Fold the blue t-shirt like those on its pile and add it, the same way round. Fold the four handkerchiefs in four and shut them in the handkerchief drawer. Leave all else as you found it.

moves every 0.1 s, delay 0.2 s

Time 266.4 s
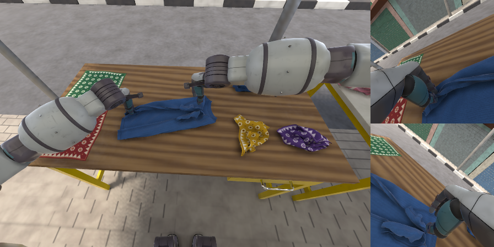C556 R519624376500600501481499598030t521533653i530583654m506583655e631542315 L434643371500600500535500406000t521454655i530435656m506437656e360599264 E500556

L500498501500502500500
L500493503500506500500
L499489505500510501500t504469487
L498487506500511501500
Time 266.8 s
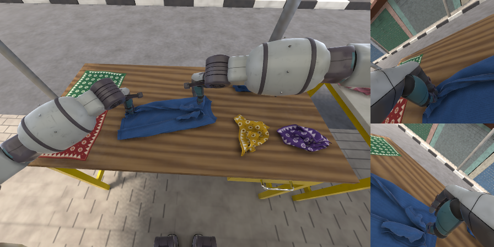C556 R519624376500600501481500598030t521533653i530583654m506583655e631542315 L434643371501600500533500406000t520452654i531439654m505439655e360598264 E500556

L497489508500509500500
L497494512
L496500515500502500500
L497501517
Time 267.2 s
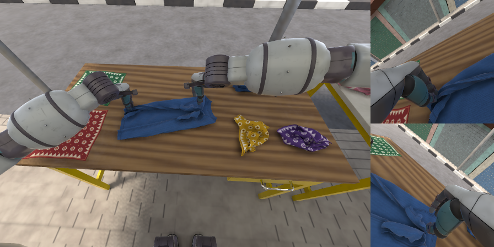C556 R519624376500600501481499598030t521533653i530583654m506583655e631542315 L433638375499600500520500402000t520452654i531440654m505438655e358594265 E500556

L496501517e503498508
L496500517
L495501516
L496501516
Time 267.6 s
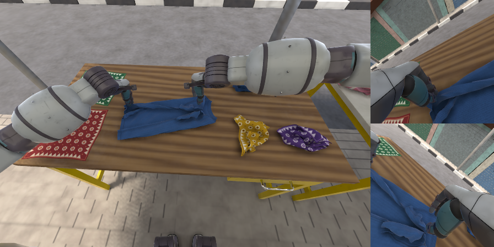C556 R519624376500600501481499598030t521533653i530583654m506583655e631542315 L432638381500600500519500402000t519452654i531440654m505438655e359594268 E500556

L496501516
L496501516
L496502513
hold
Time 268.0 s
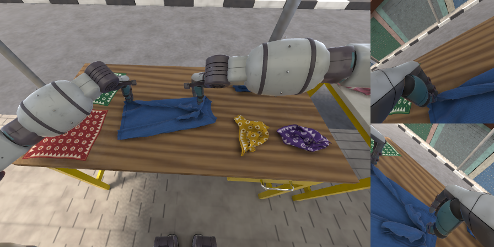C556 R519624376500600501481499598030t521533653i530583654m506583655e631542315 L430639388500600500519500402000t519452654i531441654m505438655e362595272 E500556

L499500502
hold
hold
hold
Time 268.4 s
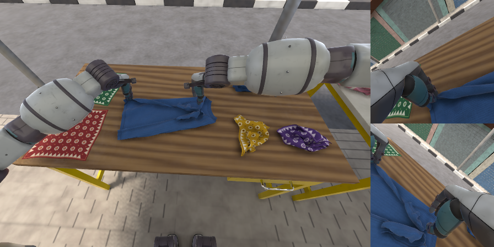C556 R519624376500600501481499598030t521533653i530583654m506583655e631542315 L429639391499600500519500402000t518452654i531442653m505437655e363595274 E500556

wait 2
L501496495
L501493491501500499500
L501491489
L501491488
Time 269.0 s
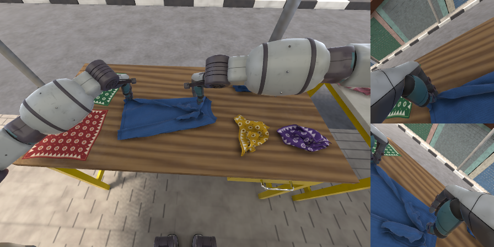C556 R519624376500600501481500598030t521533653i530583654m506583655e631542315 L429639390500600500519500402000t518452654i531442653m505437655e363595273 E500556

L502493488
L503496487
L503497486
L502497486
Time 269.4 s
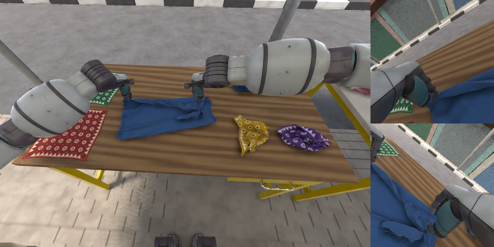C556 R519624376500600501481499598030t521533653i530583654m506583655e631542315 L430635386500600501519501402000t518452654i531442653m505437655e360594270 E500556

L501500487e494496494
L502504488e495497494
L502506489
L502506489
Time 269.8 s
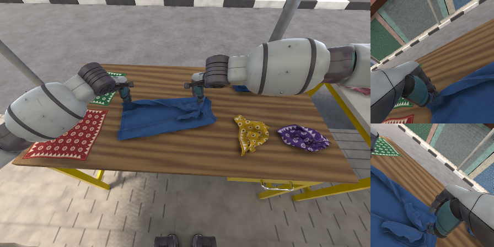C556 R519624376500600501481499598030t521533653i530583654m506583655e631542315 L431634380500600501519501402000t518452654i531442653m505437655e358593267 E500556

L501506489
L501505489
L502507488
L502509487
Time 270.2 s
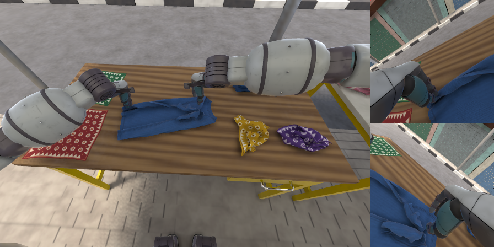C556 R519624376500600501481500598030t521533653i530583654m506583655e631542315 L432637375500600501519501402000t518452654i531442653m505437655e356593264 E500556

L503510487
L503510488
L502506493
L500502497
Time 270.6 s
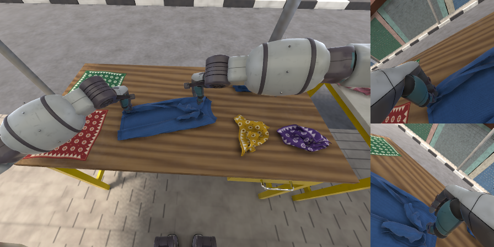C556 R519624376500600501481500598030t521533653i530583654m506583655e631542315 L433640370500600501519501402000t518452654i531442653m505437655e355593261 E500556

hold
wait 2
L500500499t506474489i498512494m501509495
L501500497499500500500t505483495i498504498m501505497
L501500496t504497499i499494501m501497499
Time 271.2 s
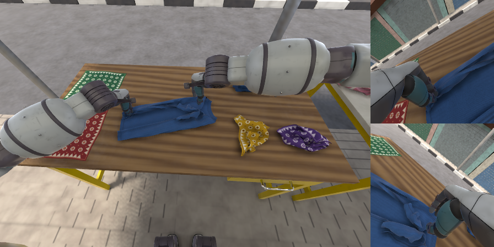C556 R519624376500600501481500598030t521533653i530583654m506583655e631542315 L433642368500600501519501402000t518452654i531442653m505437655e355593260 E500556

L501499496t504498500
L500499496t504501500i500491501m501495499
L500499496t504499500i500496500m501498500
L501500496t503503499i500494499m500496500
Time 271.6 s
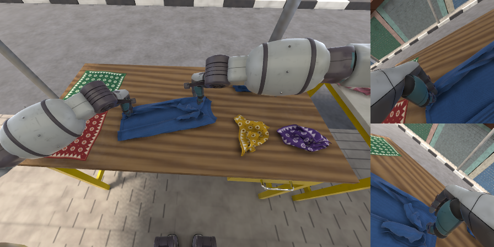C556 R519624376500600501481500598030t521533653i530583654m506583655e631542315 L433641366500600500519500402000t519451653i530435655m506434655e354593259 E500556

L501500496t501506500i500494499m500494500
L500499498t499510500i500492500m500492500
Lt499511500i500491500m500490500
L500499500t499510500i500492500m500491500
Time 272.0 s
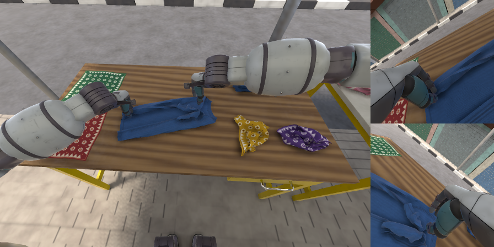C556 R519624376500600501481499598030t521533653i530583654m506583655e631542315 L434641365500600500519500402004t522453653i530429654m506430654e354593258 E500556

L500498500
L500489500t500503500
L500478500e497491506
L500468503e497488510
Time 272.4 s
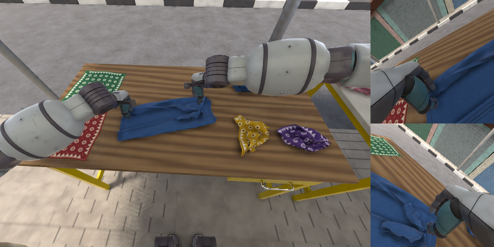C556 R519624376500600501481500598030t521533653i530583654m506583655e631542315 L434641364500600500519500402026t521465653i530419654m506419654e354593258 E500556

L500465505e499489512
L499476505e500493509
L499491502
hold
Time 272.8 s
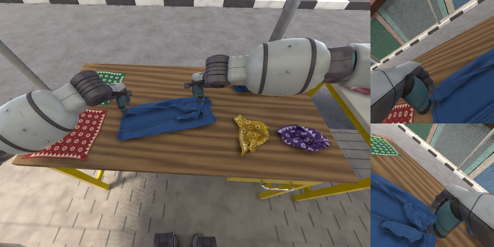C556 R519624376500600501481499598030t521533653i530583654m506583655e631542315 L434629366500600500519500402028t521466653i530418654m506418654e353589261 E500556

hold
hold
B501498499
B502494497
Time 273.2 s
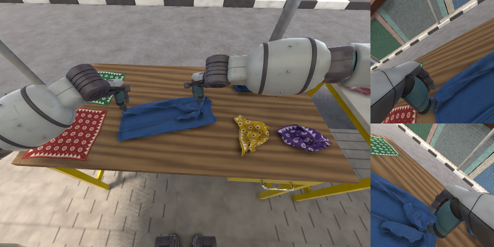C556 R519624376500600501481499598030t521533653i530583654m506583655e631542315 L433626366500600500519500402028t521466653i530418654m506418654e353588262 E500556

B503490496
B504486494
B506482492
B507478490
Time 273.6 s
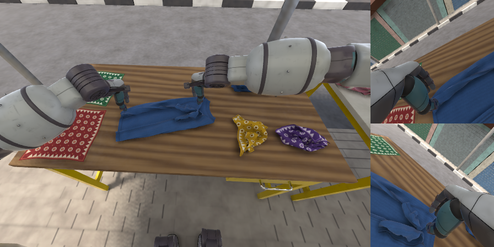C556 R519624376500600501481499598030t521533653i530583654m506583655e631542315 L434626366501600500519500402028t521466653i530418654m506418654e353588262 E500556

B508474489
B509471487
B510469486
B511466485
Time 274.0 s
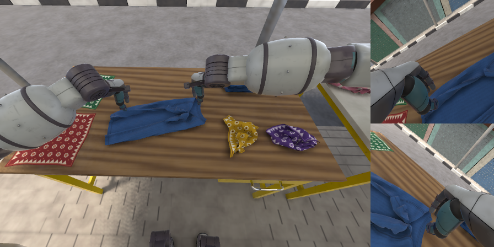C556 R519624376500600501481499598030t521533653i530583654m506583655e631542315 L433626366501600500519500402028t521466653i530418654m506418654e353588262 E500556

B511464484
B511462483
B512461482
B512460482
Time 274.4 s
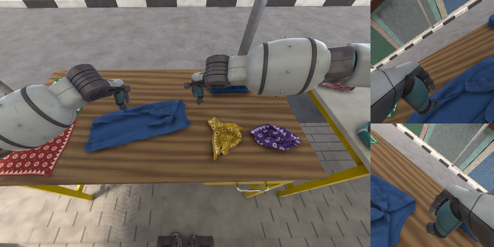C556 R519624376500600501481499598030t521533653i530583654m506583655e631542315 L433626366501600500519500402028t521466653i530418654m506418654e353588262 E500556

B512460482
B512460482
B513461483
B512462483
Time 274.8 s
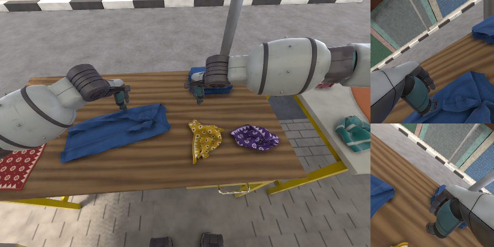C556 R519624376500600501481499598030t521533653i530583654m506583655e631542315 L433626366500600500519500402028t521466653i530418654m506418654e353588262 E500556

B512463484
B511465484
B510467485
B509470486
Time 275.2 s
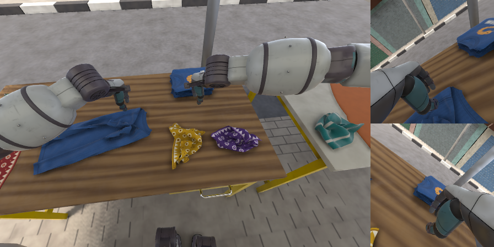C556 R519624376500600501481500598030t521533653i530583654m506583655e631542315 L433626366500600500519500402028t521466653i530418654m506418654e353588262 E500556

B508473488
B507477490
L499500500 B506480491
B506484493
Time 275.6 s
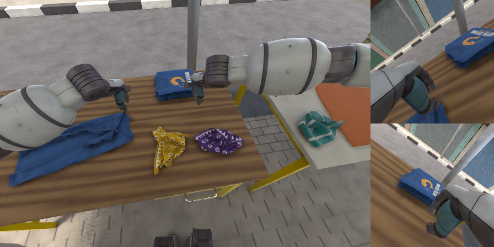C556 R519624376500600501481499598030t521533653i530583654m506583655e630542315 L433626366500600500519500402028t521466653i530418654m506418654e352588262 E500556

B504488495
B503492497
hold
hold
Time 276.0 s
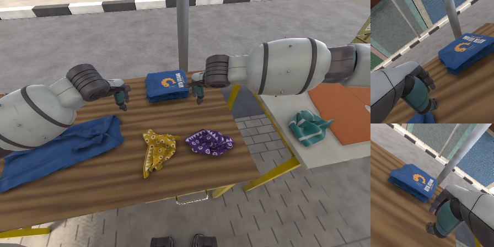C556 R519624376500600501481499598030t521533653i530583654m506583655e630542315 L433626366500600500519500402028t521466653i530418654m506418654e352588262 E500556

hold
R487500493500493500500t501498500i500502500m500502500 L496500499500505500500t500503500i500497500m500497500
R476500487500486500500 L493500498500511500500
R470500484500482500500e490497508 L491499498500513500500t500503500
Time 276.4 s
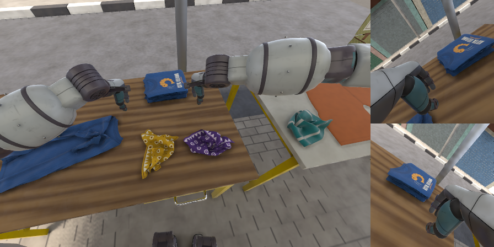C556 R519624376500600501481499598030t521533653i530583654m506583655e631542315 L433626366500600500519500402028t521466653i530418654m506418654e353588262 E500556

R469500484500482500500t500499500e489495509 L490499497500513500500
R469499484500482500500e488496509 L490500497500513500500
R470499484500482501500e488497508 L491501497500513499500
R470500484499482501500e486496509 L491500498500513499500
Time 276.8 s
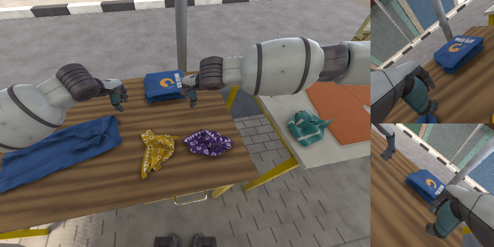C556 R508624370501600501459500591033t522531653i530585654m506585655e627541318 L430626365500600500502500400034t521469653i530415654m506415654e348582258 E500556

R470501484499482500500e485496510 L491500498500513500500
R470500484499483500500e483496511 L491500498500513500500
R470500484500483501500e482494511 L491500497500513499500
R470500484500482501500 L490499497500513499500
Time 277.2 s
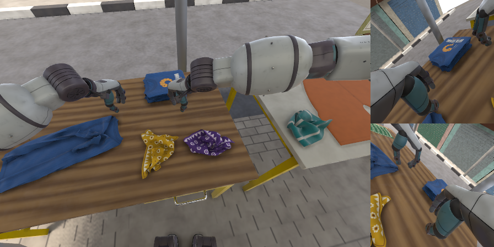C556 R495624364501600501437500578034t522531653i530585654m506585655e621539322 L426626364500600500483500401034t521469653i530415654m506415654e344576253 E500556

R470499484500482501500 L491499498500513499500
R470500484499482500500 L491500498500513500500
R470500484499482500500 L491500498499513500500
R470499484499483501500e473489512 L491499498499513500500
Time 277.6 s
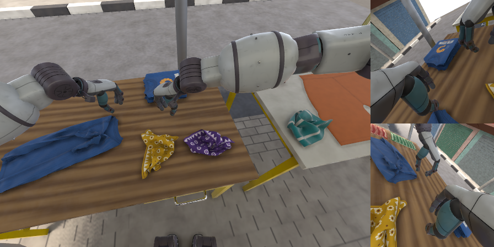C556 R483624357500600501419500559034t522531653i530585654m506585655e613536327 L423626363500600500465500406034t521469653i530415654m506415654e341570249 E500556

R470500484500483501500 L491500498500513499500
R470500484500482500500 L491500497500512499500
R469500484499482500500 L491500497500512500500
R469499484499483501500 L491499498500513500500
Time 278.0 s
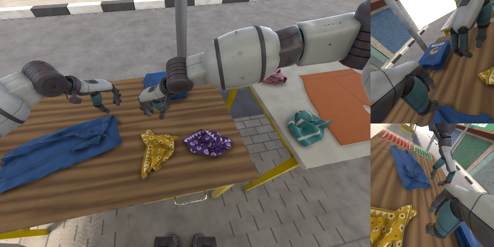C556 R470624350500600501407500537034t522531653i530585654m506585655e602532332 L419626362500600500447500415034t521469653i530415654m506415654e339566247 E500556

R470500484499483501500 L491500498499513500500
R470500484500482500500e470499508 L491500498499513500500
R470500484500482500500e468503508 L491499498500513500500
R470500484500482500500e470510507 L491499498500513499500
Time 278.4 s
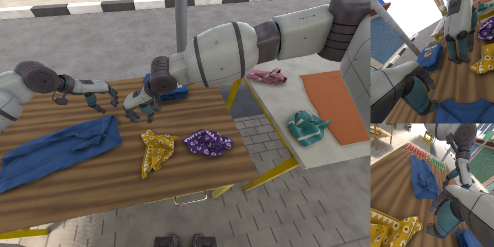C556 R457624343500600500401500512034t522531653i530585654m506585655e589530336 L415625361500600500433500426034t521469653i530415654m506415654e338564246 E500556

R470501483499483500500e472517506 L491501497499513500500
R470498484499483501500e472517504 L491499498499513500500
R470500484499482501500 L491500498499513500500
R470500484500482500500 L491500498500513500500
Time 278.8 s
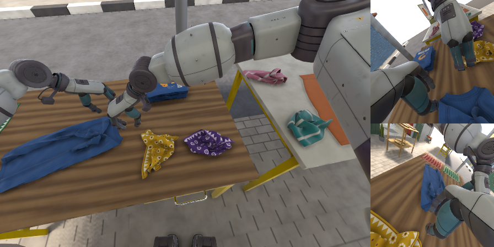C556 R445624336500600501401501486034t522531653i530585654m506585655e576533339 L412625360500600500420500440034t521469653i530415654m506415654e338564246 E500556

R470502484500484500500 L492502498500512500500
R472509487500490500500e469515501 L494508498500507500500
R476518491500496500500e473513500 L496517498
R478522492e476513499 L498522498
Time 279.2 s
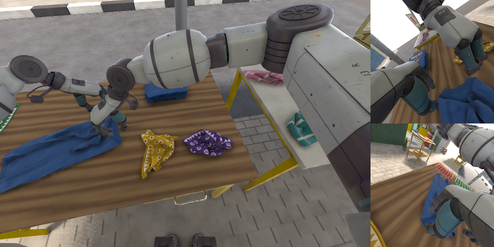C556 R432624330500600500408500461034t522531653i530585654m506585655e563542340 L408626359500600501410500456034t521469653i530415654m506415654e339565248 E500556

R480521493e479512498 L498520499
R487514495 L499513499
hold
hold
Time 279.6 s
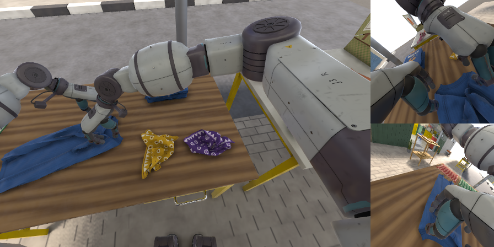C556 R422632326500600500409500458034t522531653i530585654m506585655e552548339 L407633358500600500409500458034t521469653i530415654m506415654e339567247 E500556

L501500499
hold
hold
R500506501t500501500i500499500m500499500 L500506500t500499500i500499500
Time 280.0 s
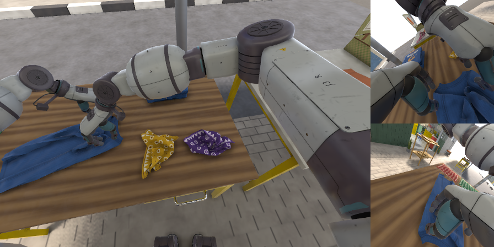C556 R421634326500600500409500458034t522531653i530585654m506585655e551549339 L406635358500600500409500458034t521469653i530415654m506415654e339568247 E500556

R501511501 L501512499i500501500m500501500
R502514500 L502515498499501500500
R502513500 L502514498
R502514500 L502514498
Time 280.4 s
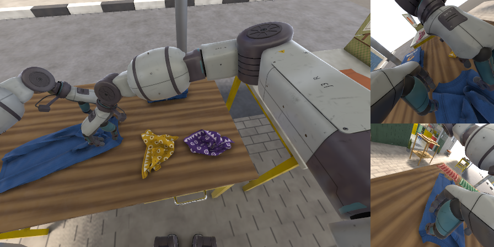C556 R421636326500600500409500458032t522532653i530584654m506585655e551550339 L407637358500600500409500458033t521469653i530415654m506415654e340569247 E500556

R502514500 L502513499
L501508500
R500503500
hold
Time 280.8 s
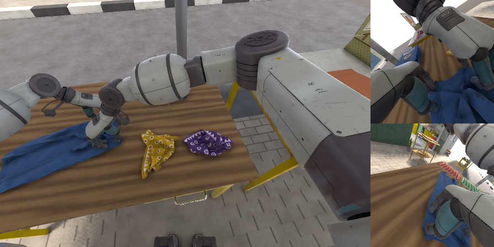C556 R422642326500600500409500458032t522532653i530584654m506584655e551554338 L408643357500600499409500459032t521468653i530416654m506416654e341571248 E500556

R500501500
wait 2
L500501500
R500501500 L500502500
R500503500 L500503499
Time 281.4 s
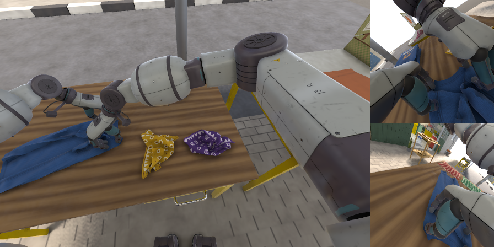C556 R422642326500600500409500458032t522532653i530584654m506584655e551555338 L408644357500600499409500459032t521468653i530416654m506416654e341572248 E500556

R500503500 L500503499
R500503500 L500503500
R500503500 L500503500
R501504500 L500503500
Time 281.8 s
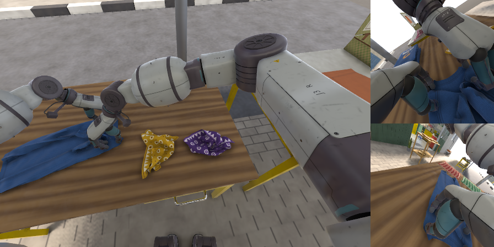C556 R422643326500600500409500458032t522532653i530584654m506584655e551556338 L408645357500600499409500459032t521468653i530416654m506416654e341572247 E500556

L500503500
L500503500500499500500
R500503500 L500503500t501500500
hold
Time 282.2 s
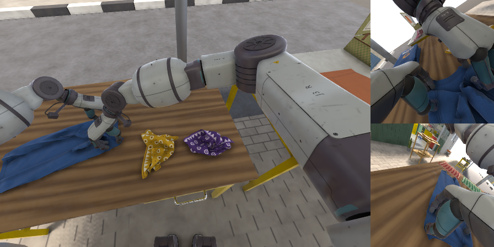C556 R422644326500600500409500458032t522532653i530584654m506584654e551556338 L408645357500600500409500459032t521468653i530416654m506416654e341572248 E500556

hold
Ri500500501m500501500
Lm499499501
hold
Ri500501500
Rm500501501 L500503500t502500501m500499501
Rt500503500i500498500m500498501 L499503500500500500500t501498500i500502500m500502500
R499503500i500496499m501500500 L498503499t501495499m501502500
R498503499t501512497i500491498m500497499 L497503498t501486497i500508499m501505499
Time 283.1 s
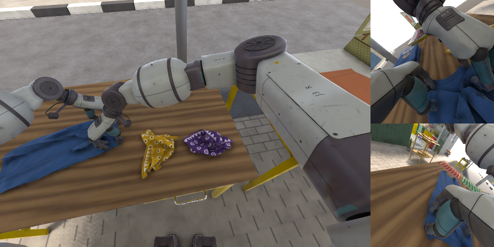C556 R422644326499600500409499458032t522532653i530584655m506584654e551557338 L408645357500600500409500458032t521468653i530416654m505416654e341572248 E500556

R498503499t501520494i500485496m500494498 L496503498t502478494i500513497m501507498
R498503499t502524492i500484495m500493498 L496503499t503477493i499515496m500508498
R498502500i500487496m500494498 L496502499t502482494i499512496m500507498
R498502500t501511497m500495499 L496502499i500508497m500506499
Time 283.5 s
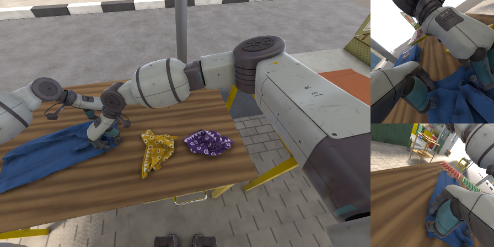C556 R421644326500600500409500458015t522543651i530576653m506581653e551557338 L407646357500600500409500458014t522457651i530423653m506421653e340571247 E500556

R498502499i499491498 L496502499t501489496i500509497m500505499
R498502499t501511496i499490497m500496500 L496502498t501488496m500505499
R497502499t502513496i499489497m500496500 L496503498t501488496i500511497m500505499
R497503499t502514495i500488496m500496499 L496503498t501487496
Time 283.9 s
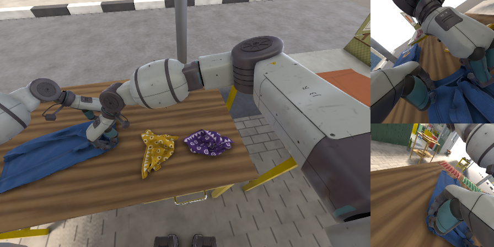C556 R421645325500600500409500458001t522551649i530571652m506575652e549557338 L405646356500600500409500458000t523448649i530428652m506427652e340571246 E500556

R497503499m500496499 L495503498i500512496m500505499
R498503499t502515494i500487495m500496499 L495504498t501486495i499513496m500506499
R497503499 L495504498
L496504499t501485494i499514495
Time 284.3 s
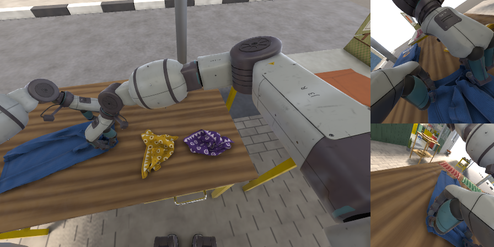C556 R420644325500600500409500458000t522551649i530570653m506571651e548557338 L404646355500600500409500458000t523447649i530428653m506428652e339570245 E500556

R498503499t502516494i499487495 L497504499m501506498
Lt502484494i500514495
Ri499486495
Rm501498499 Lm500506498
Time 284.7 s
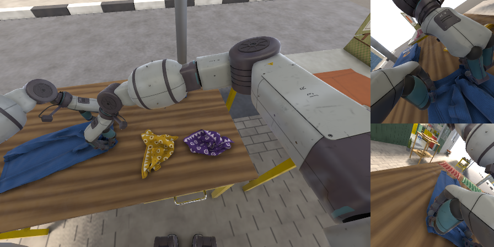C556 R419644325500600500409500458000t522551650i530570653m506569651e548557338 L403646355500600500409500458000t523448650i530428653m506430653e339569245 E500556

Lt501483494i499515495
Rt503517494m500497500 Lt501483493
Lm500507497
Ri500485495 Lt502482493i499516494
R499503500t503518493m500497499 L498504500
R497496500i500484494 L496497499
R494488499i500484494m501496499 L493488499
R492481498t503519493 L492482499m501507498
